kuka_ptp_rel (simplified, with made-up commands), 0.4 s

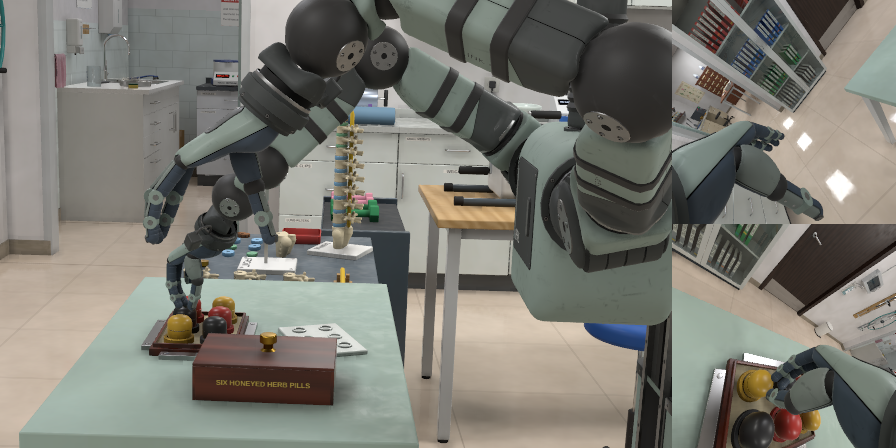R joints 127 -7 10 88 31 -10 34, 605 -206 76, -2 -1 -100, 79 -61 -1, 8, tips 13 29 105, 20 50 105, 5 50 105, -8 34 56. L joints 167 61 41 102 74 -15 -54, 467 378 309, 0 0 -100, -100 0 0, 81, tips 13 10 103, 18 -89 104, 3 -89 105, -11 -90 102. Torso joints 675. Base. Camera 330 1215 482, 3 -98 -19, -100 -4 3

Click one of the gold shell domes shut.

R: PTP_REL {A1 -5.57, A2 -0.53, A3 -0.88, A4 -4.77, A5 -0.28, A6 0.75, A7 0.08}
R: GRIP(8.8)
L: PTP_REL {A1 -0.43, A2 -0.34, A3 0.02, A4 -0.26, A5 -0.31, A6 -0.03, A7 0.09}
